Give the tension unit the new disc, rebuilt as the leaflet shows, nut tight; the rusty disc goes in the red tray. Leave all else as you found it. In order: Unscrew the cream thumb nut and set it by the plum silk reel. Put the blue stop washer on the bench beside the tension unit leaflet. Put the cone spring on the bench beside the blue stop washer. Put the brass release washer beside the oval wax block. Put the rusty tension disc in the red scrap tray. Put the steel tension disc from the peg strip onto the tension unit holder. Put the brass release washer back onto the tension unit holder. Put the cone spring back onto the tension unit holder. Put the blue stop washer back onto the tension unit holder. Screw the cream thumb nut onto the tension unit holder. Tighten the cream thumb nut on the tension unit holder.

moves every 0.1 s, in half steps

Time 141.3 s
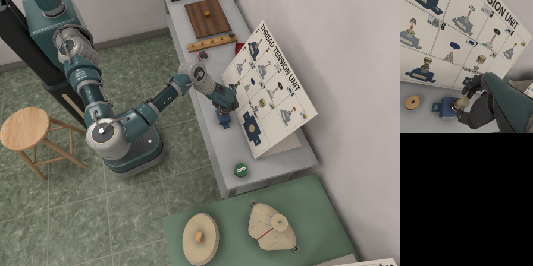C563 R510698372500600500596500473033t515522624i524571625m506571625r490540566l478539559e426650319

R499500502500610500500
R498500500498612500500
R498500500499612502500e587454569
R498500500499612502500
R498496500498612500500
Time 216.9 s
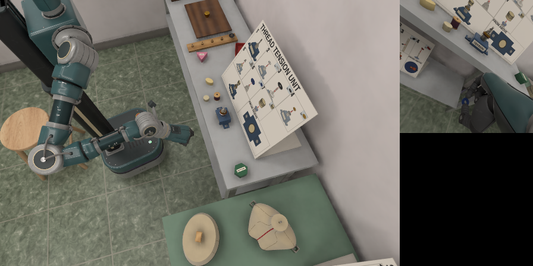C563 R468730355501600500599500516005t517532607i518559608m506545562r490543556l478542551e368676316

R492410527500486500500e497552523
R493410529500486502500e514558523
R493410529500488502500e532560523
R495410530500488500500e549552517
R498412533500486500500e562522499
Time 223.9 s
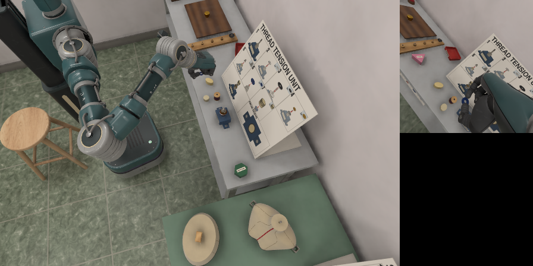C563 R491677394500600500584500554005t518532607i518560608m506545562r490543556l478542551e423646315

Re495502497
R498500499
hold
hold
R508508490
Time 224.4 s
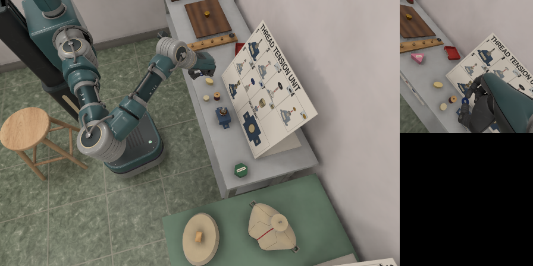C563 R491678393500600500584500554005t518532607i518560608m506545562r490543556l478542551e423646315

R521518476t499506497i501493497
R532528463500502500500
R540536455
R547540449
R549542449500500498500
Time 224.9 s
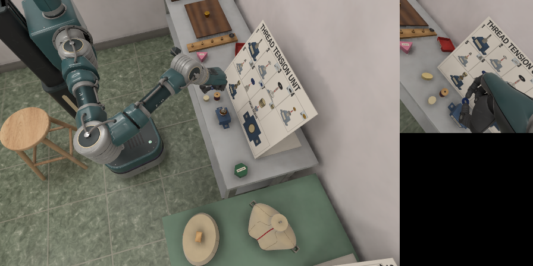C563 R502687382499600500585501553005t517532607i518560609m506545562r490543556l478542551e421646314

R547540449
R542538453
R532528463
R521520476
R509510487
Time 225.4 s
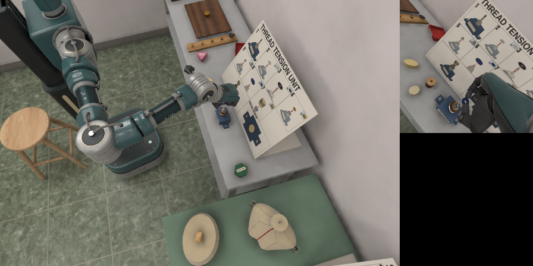C563 R511695372500600500585500553005t517532607i518560609m506545562r490543556l478542551e422646315

R501502496t501504498i501495497
Rt501502499i501496498m500499501r500500501
Rm500499503r500499502l501499501
Rr500499503l501499502
Rm500500503
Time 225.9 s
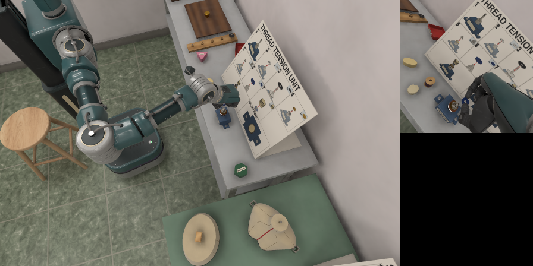C563 R511695371500600500585500553005t517532607i518560608m506544565r490542558l478541552e422646315

R500500492
R504502474
R510506450e488504493
R517510426e484504492
R519512409e488504493
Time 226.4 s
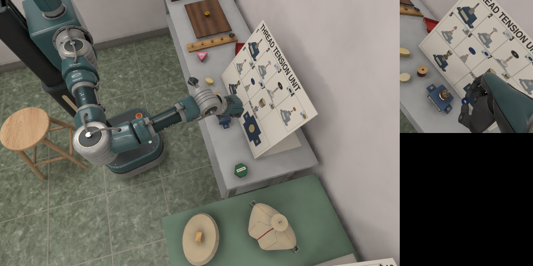C563 R514696361500600500585500553005t518532607i518560608m506544566r490542559l478541553e419646314

R521514400
R520526406t500503498i501496497
R518544422t500504498m500500499
R509562446i501495497m500500498r500500499l500500499
R504576472t500505497i501494497r500501498
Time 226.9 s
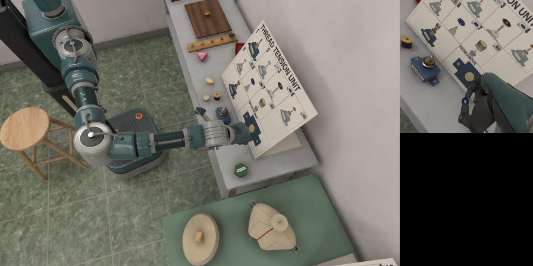C563 R519708339500600500585500553005t517532607i519560608m506544565r490542558l478541553e419647314

R498576492t500506497m500500498l500501498
R498562500r500501498
R497544503
R497530503m500501499
R497516503
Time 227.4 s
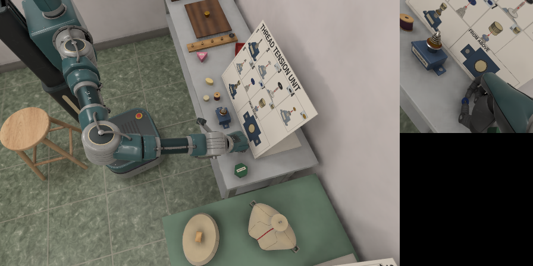C563 R519722338500600500585500553005t517532607i519560608m506545563r490543556l478542551e422647315

R498506500
hold
hold
hold
Rt500503498i500497498
R497498503500502498500t501500500i500499500
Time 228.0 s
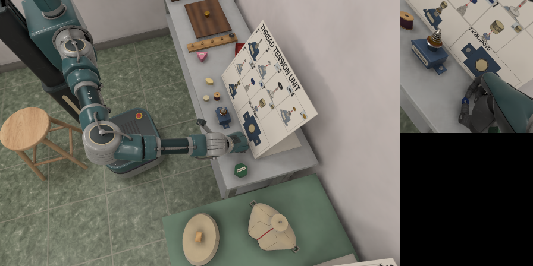C563 R519722338500600500585500553005t517532607i519560608m506545563r490543556l478542551e423647315

Rt500499500i500501500
R496494501500500500500t500498500i500502500
R498478500t500497500i500503500
R499456502500498500500t499493500i499508500m500499505r500498503l501498502
R497432503t500494501i499508500m500498507r500499503l500499503
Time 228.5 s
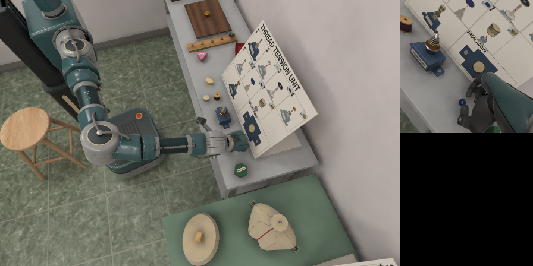C563 R519718338500600500585500553011t517528607i518564608m506545564r490543557l478541551e421647315

R496418501t500496500m500498507r500498507l501498506
R496428501i499502500m500500506r500500504l500499503
R499450502m500500504r500500504l501498503
R498474500m500500503r500500502l501499503
R498490500r500500502
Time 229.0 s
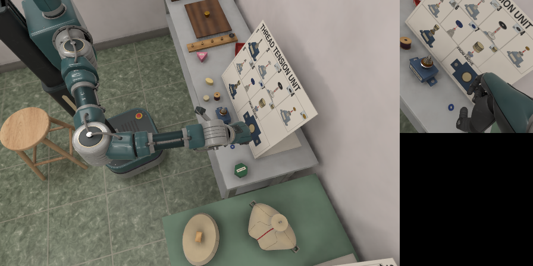C563 R519703338500600500584500553017t517524607i517569608m506543573r490541564l479539558e419646314

Rr500500502
Rr500499501l500501501
Rr500499501
Rt500498504i499504506
Rt500489513i498515515
Rt500476517i498527516
Rt499469511i500529508
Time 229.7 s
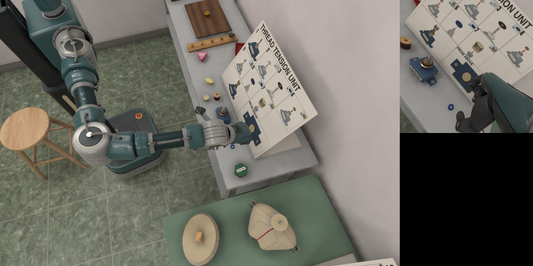C563 R519703338500600500585500553037t518513620i514587623m506543574r490540566l479539560e419646314

Rt499477503
Rt498488499i501508498
Rt498495499
hold
Rt500505501i500494501
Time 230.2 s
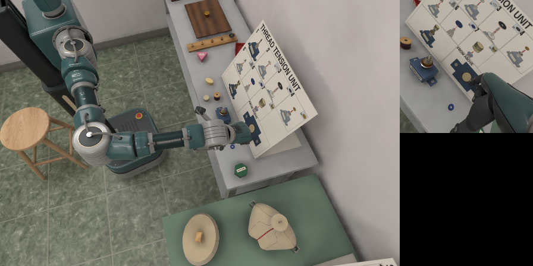C563 R519703338500600500585500553071t515488623i515606623m506543574r490540566l479539560e419646314

R497482503t500512501i499487502
R496462509t500515501i499483502
R490460535t500512500i500486500
R482474568t500512500i500489500
R476488588t500513500i500489500e500504498
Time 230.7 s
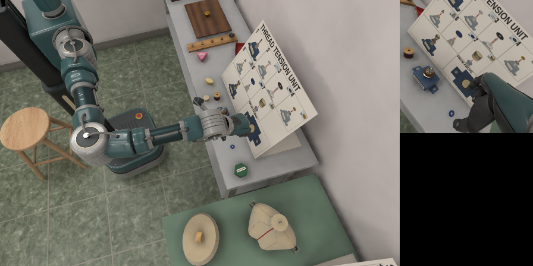C563 R517697345500600500585500553042t515507624i515585625m506543574r490540566l479539560e418646313

R476496594t500513500i500488500e504504501
R476500594t500511500i500489500e511504503
R475500591t500508500i500495500
R479498575t500501500i500496500
R485498555t500502500i500498500
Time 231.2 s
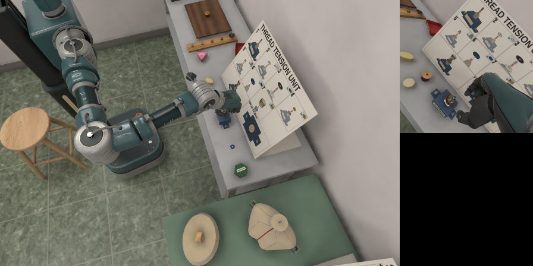C563 R512697367500600500585500553021t515522625i515572625m506543574r490540566l479539560e421646314

R491500531t500502499i500494499
R495500512t500501500i500499500
Rt500501500
hold
hold
R496508501
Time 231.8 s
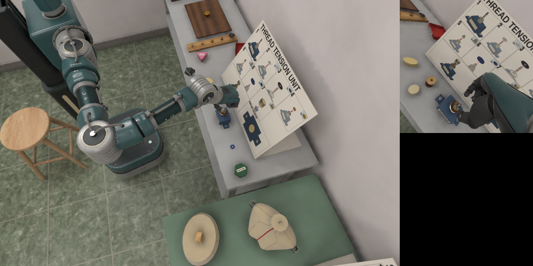C563 R511697372500600500585500553019t515523624i515570625m506543574r490540566l479539560e422646315

R496518499
R496524499
R496524501
R496522501
R496516501
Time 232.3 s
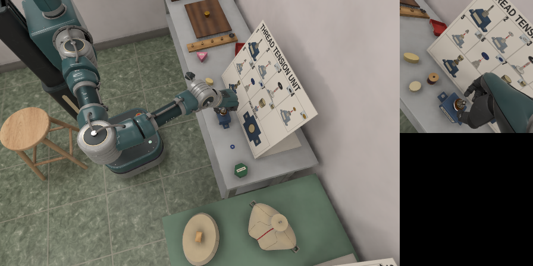C563 R511703372500600500585500553018t515523624i515570625m506543574r490540566l479539560e422646315

R498508500
hold
hold
hold
Rt500504500i500495500
R496498501500502500500t500505500
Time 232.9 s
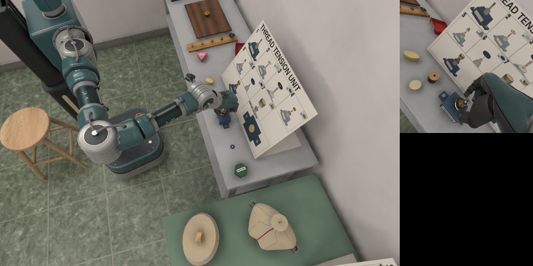C563 R511704372500600500585500553015t515525624i515568626m506543574r490540566l479539560e422646315

Ri500495500
R498500500500498500500t500504500i500494500
R499500502t500504500i500495500
Rt500504500i501494500
Rt500504500i501494500
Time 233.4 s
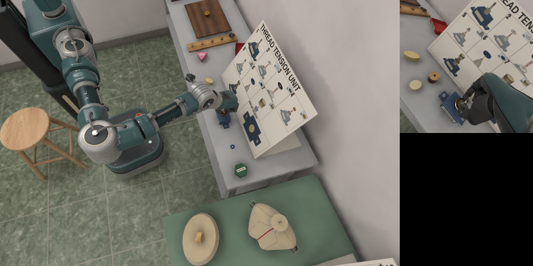C563 R511704372500600500584500554006t515531624i516561626m506543574r490540566l479539560e422646315

Rt500502500i500498500
Rt500504499i500495498
Rt500508497i501491496m500500497r500500497l500500497
hold
Rt501509497i502491497m500500497r500500497l501500497
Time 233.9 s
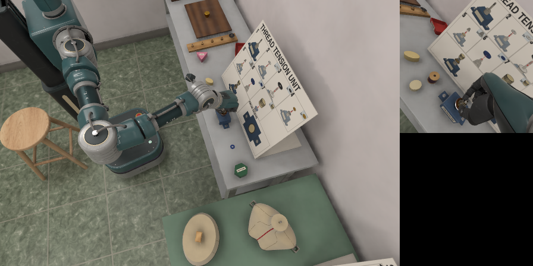C563 R511704372500600500584500554004t515532624i516559625m506543572r490540563l479539557e422646315

Rt501509498m500500497r500500497l501501498
Ri501491498m500500497l501501498
Rm500500497r500500497l500500498
R496496501m500500497r500500497l500500498
R498490500
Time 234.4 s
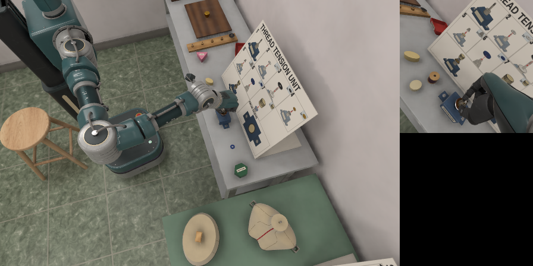C563 R511704372500600500584500554004t515532624i516559626m507544567r490540559l479540554e422646315

R498482500m500500497r500501498l500501498
R499474502
R497470503
R497470503m500501498r499501499l500501499
R498472500
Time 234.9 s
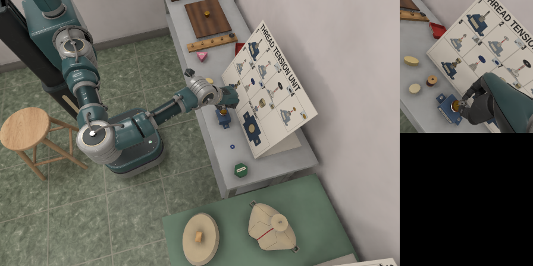C563 R511697372500600500584500554004t515532624i516559626m507544564r490541557l478542552e422646315

R498482500
Rr500501499l500500499
hold
hold
R500498482
R503498460
